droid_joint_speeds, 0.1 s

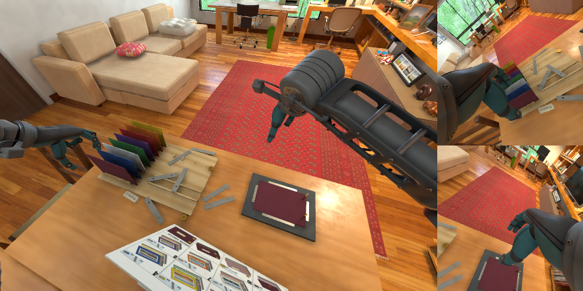R joints 99 16 -79 78 -113 88 -113, 628 6 333, -6 10 -99, 99 -9 -7, 68, tips 15 5 124, 24 86 126, 6 89 125, -10 40 66. L joints -8 53 51 122 68 -103 2, 376 524 269, 0 0 -100, -100 0 0, 68, tips 15 -5 124, 24 -86 126, 6 -89 125, -10 -40 66. Torso joints 305. Base. Camera 233 28 667, 62 24 -75, 36 -93 0

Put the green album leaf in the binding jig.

[-0.12, 0.02, 0.11, 0.02, 0.16, 0.10, 0.57, 0.51, 0.001, 0.027, 0.001, 0.000, -0.035, 0.001, 0.000, -0.039, 0.000, 0.000, 0.000, 0.000, 0.04, 0.07, -0.16, -0.17, -0.05, 0.15, -0.04, 0.51, 0.001, -0.032, 0.001, 0.000, 0.035, 0.001, 0.000, 0.039, 0.000, 0.000, 0.000, 0.000, -0.002, 0.000, 0.000, 0.00]
